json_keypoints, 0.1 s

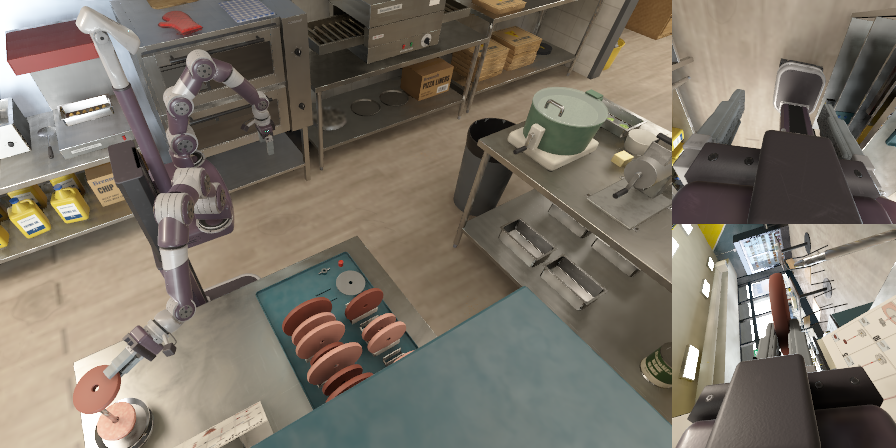R -321 -649 381, -91 -40 -15, 16 0 -99, 16. L 396 186 288, 0 0 -100, 0 -100 0, 94. Base. Camera 6 -1264 1398, 30 59 -75, 89 -46 0
{"right": {"points": [-212.5, -601.9, 398.6, -324.1, -649.5, 398.3, -318.3, -649.5, 363.0]}, "left": {"points": [396.0, 186.0, 408.3, 395.9, 129.1, 288.2, 395.9, 243.1, 288.3]}, "base": [0.0, 0.0, 0.000]}

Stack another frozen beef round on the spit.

{"right": {"points": [-240.4, -604.1, 394.5, -356.5, -635.9, 396.4, -355.1, -635.9, 376.5]}, "left": {"points": [396.3, 186.0, 408.4, 396.1, 129.0, 288.4, 396.1, 243.0, 288.5]}, "base": [-0.1, -0.1, 0.000]}
